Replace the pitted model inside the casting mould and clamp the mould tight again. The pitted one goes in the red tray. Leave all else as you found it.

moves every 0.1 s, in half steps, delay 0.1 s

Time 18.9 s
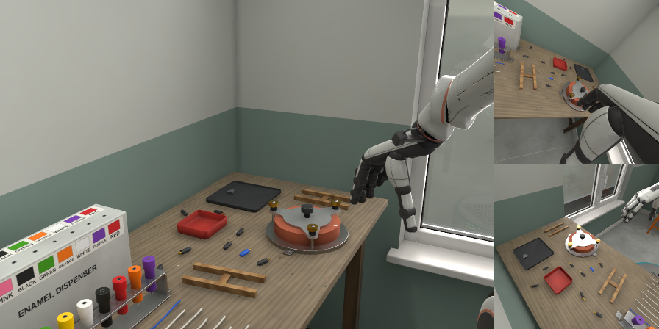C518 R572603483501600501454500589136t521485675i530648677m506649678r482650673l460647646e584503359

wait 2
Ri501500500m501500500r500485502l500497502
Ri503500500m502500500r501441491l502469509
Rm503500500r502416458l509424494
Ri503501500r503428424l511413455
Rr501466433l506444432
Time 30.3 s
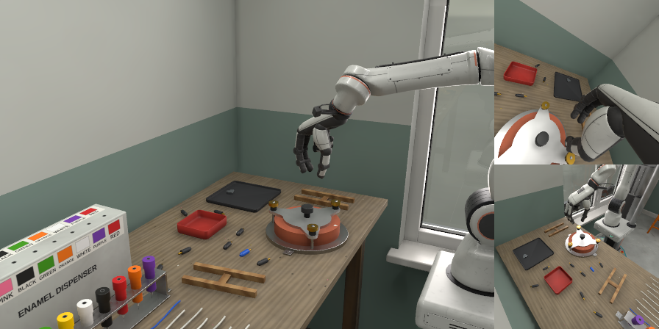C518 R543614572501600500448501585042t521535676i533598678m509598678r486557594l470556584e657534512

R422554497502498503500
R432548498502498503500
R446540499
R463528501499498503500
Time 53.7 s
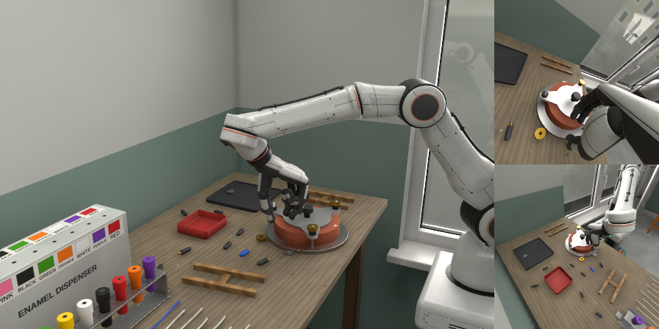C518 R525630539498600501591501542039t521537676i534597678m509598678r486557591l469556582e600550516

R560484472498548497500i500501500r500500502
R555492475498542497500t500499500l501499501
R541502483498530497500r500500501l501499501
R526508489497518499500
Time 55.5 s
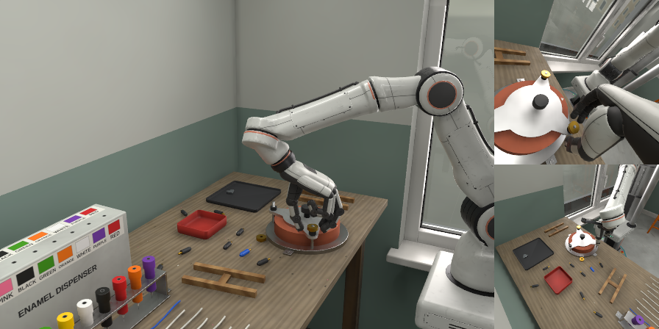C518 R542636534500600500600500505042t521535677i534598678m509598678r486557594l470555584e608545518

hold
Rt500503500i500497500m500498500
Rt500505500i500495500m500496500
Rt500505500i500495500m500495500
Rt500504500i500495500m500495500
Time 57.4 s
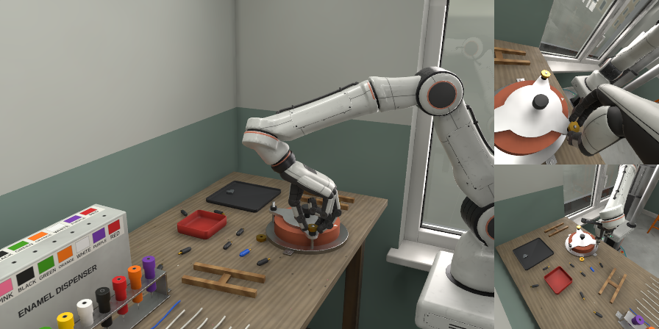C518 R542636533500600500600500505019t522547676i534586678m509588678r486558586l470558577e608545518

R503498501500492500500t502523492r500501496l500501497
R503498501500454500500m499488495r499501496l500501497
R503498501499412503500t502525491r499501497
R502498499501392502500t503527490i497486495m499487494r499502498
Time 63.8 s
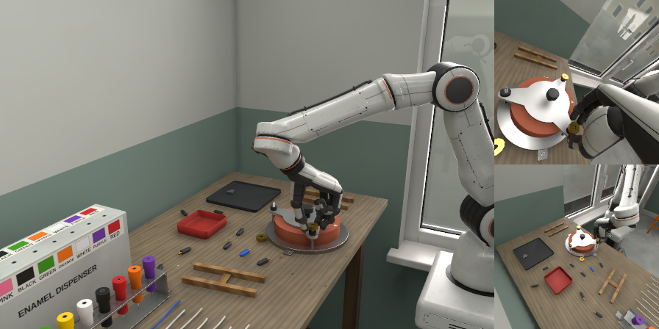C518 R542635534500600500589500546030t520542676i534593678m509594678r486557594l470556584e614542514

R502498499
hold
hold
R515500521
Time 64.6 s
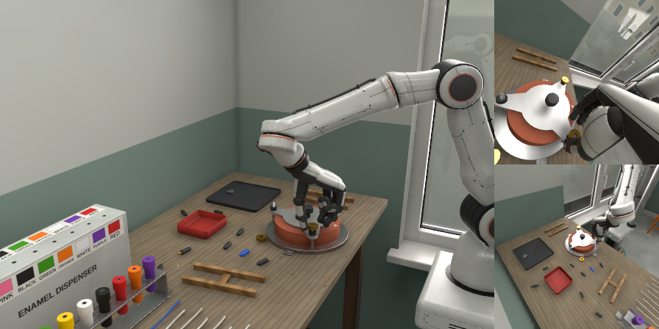C518 R546635534499600500589501546043t525529678i534593678m509594678r486557594l470556584e619540513

R455500466t497513497
R434500530t500503499
R446500578t500499500i500499500
R498500568t501497501i500490499
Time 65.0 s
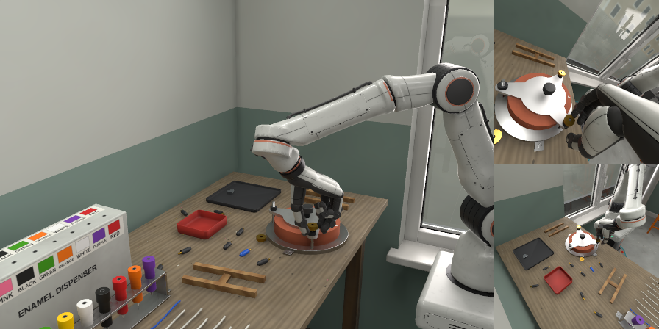C518 R539635533501600500589499545035t521543676i534598679m508599679r486557594l470556584e609544514

R553500522i500497500m501491499
R573496466i499500500
R551496437i500501500m500499500
R500500437t492508499
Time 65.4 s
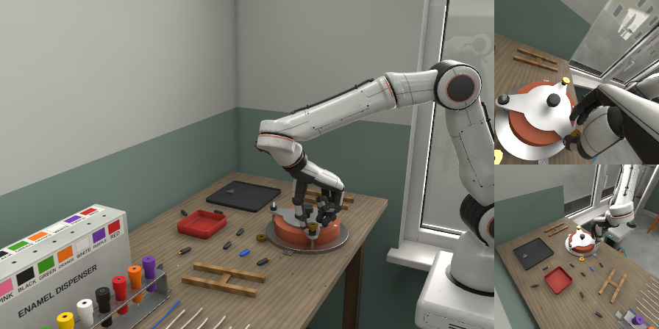C518 R546635534499600500589501546042t529529678i533592678m509593678r486557594l470556584e619540513

R455500466t494512498
R434500530t498503499
R447502580t500500499
R502500566t501499500i499490498
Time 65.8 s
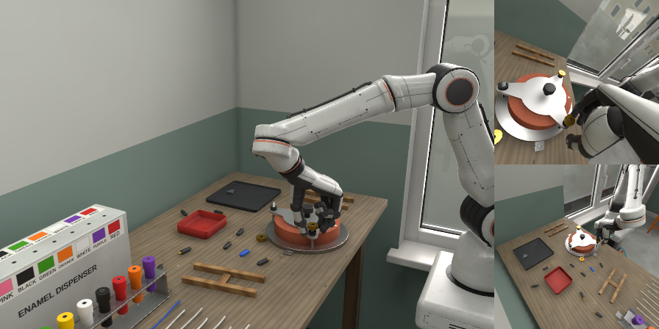C518 R539635532501600500589499545036t520541676i534598679m508599679r486557594l470556584e609544514

R554500521m500491498
R571496467i500499500
R549496437i500501500m500499500
R502500436m500501500
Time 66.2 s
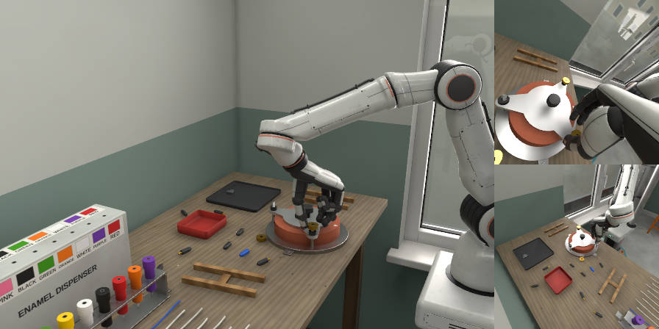C518 R546635534499600500589501546041t526530678i534592678m509592678r486557594l470556584e619540513

R456500468t497510498i500501500m500501500
R434500530t500502500
R445502576
R490500546i499490498
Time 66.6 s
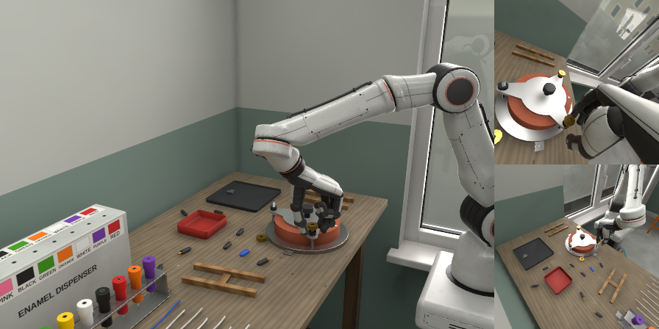C518 R539635533501600500589499545037t520541676i534599679m508600679r486557594l470556584e609544514

R532498488i500497500m501490498
R538494471m500492498
Rm500495499
Rm499500500
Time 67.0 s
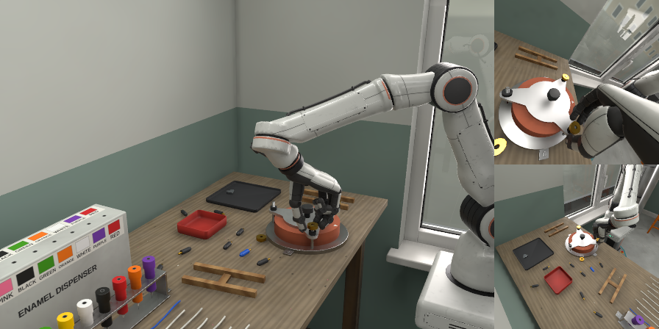C518 R542635533499600500589500546031t521540677i534593678m509592678r486557594l470556584e614542514

Rm500502500
hold
hold
Rt500506500i500494500m500496500
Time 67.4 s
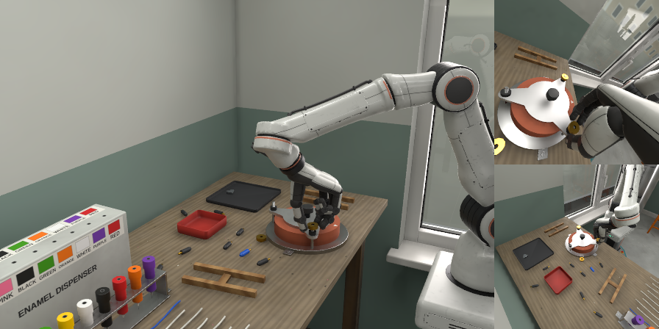C518 R542635533500600500589500546031t521540677i534593678m509593678r486557594l470556584e614542514

hold
Ri500494500
Rt500500499i500494500m500499500
Rt501507498i499496499m500498499r500500499l500500499
Rt501514496i498494498m500494498r500500496l501500496
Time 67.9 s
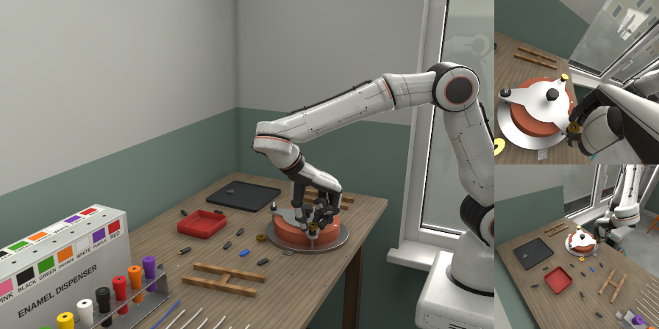C518 R542635533500600500589500546022t521545676i534586679m509589678r486557593l470556584e614542514

Rt501517495i498493497m500493497
Rt501513497i499494498m500495498r500500496l501501496
Rt501513497m499495498r500500496l501501496
Ri499493498m499494498r500500496
R503498501500476500500t501514496r500501496l500501497
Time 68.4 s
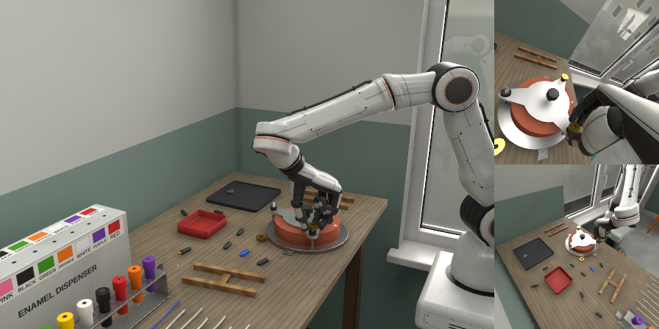C518 R542635533500600500589500546020t521546676i534586678m509589677r486557588l470556579e614542514

R504498500500430500500r500501496l500501497
R504496500500424500500t500515496r499501496l500501497
R504492500500458500500t498517495i498490497m500495498r499501496l500501497
R503488501t495519494i498489496
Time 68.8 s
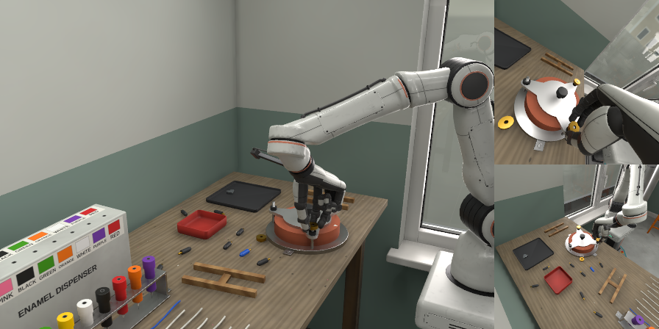C518 R542635533500600500567500575020t526546677i534587679m508587677r486558583l470558575e621539512

R503484501r500502498l500501498
R504478500501500502500t494518494r500502498
R504472500i498491497m501494497l500501499
R504478500
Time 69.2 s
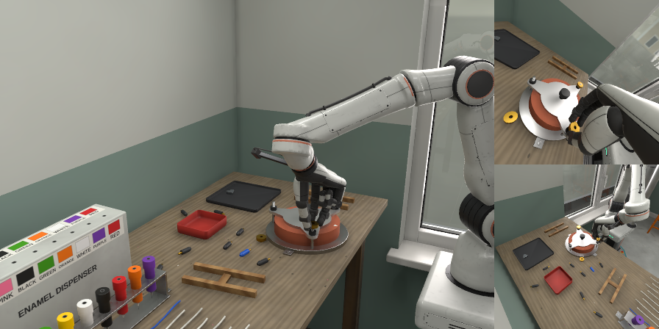C518 R542632533500600500562500578019t520547676i534585677m508590678r486560580l469559573e624538512

R503484501t503516495m500489496r499502499
R501488502
hold
hold
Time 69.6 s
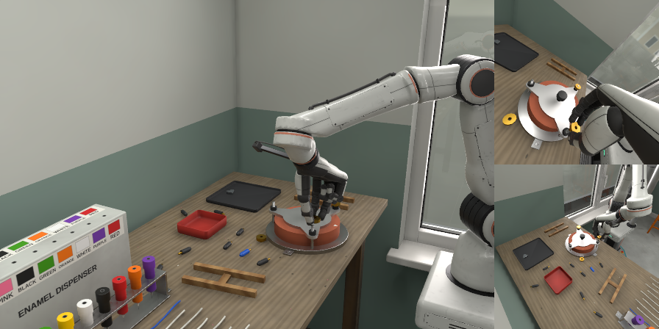C518 R542629533500600500563500578019t519547676i534585677m509590678r485561579l469560572e625538512

R503498501
hold
R496496498500504500500
R486494492500512500500
R475500485500520500500
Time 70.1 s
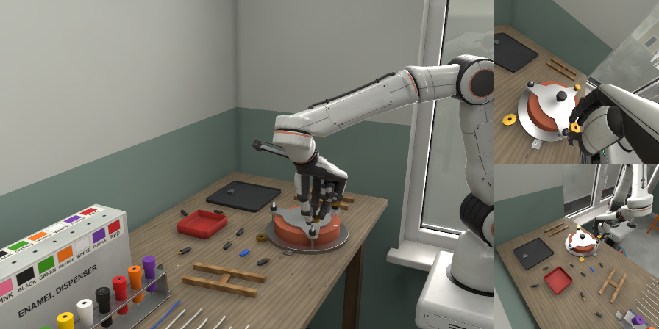C518 R541628532500600500564500577019t519547676i534585677m509590678r485561579l469560572e622539512

R465512476500526500500
R458526471500530500500t504517495i499493498
R455534471498532501500
R456542472498532501500
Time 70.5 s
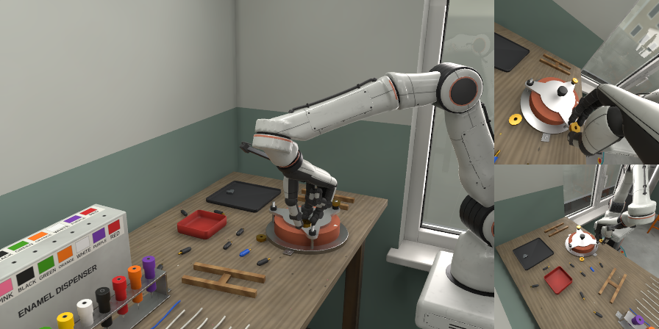C518 R534631528500600501577499564019t520547676i534585677m509590678r485561579l469560572e612543511

R459552473498532501500
R463560476498528501500
R471564482499522503500
R482558490499514503500
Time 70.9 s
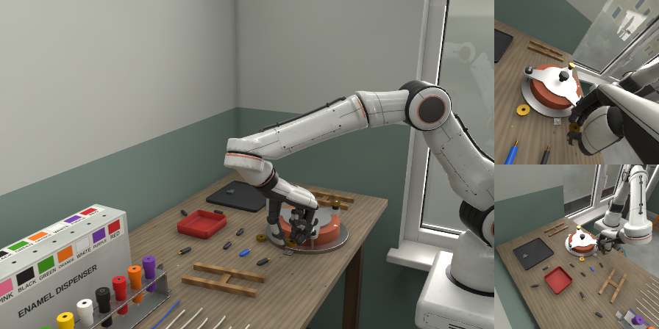C518 R524644521501600501591499542019t521547676i534585678m509589678r485561579l469560572e594555509

R495546496497506502500
R500526500
R501508502499500503500
R503504501m500492497
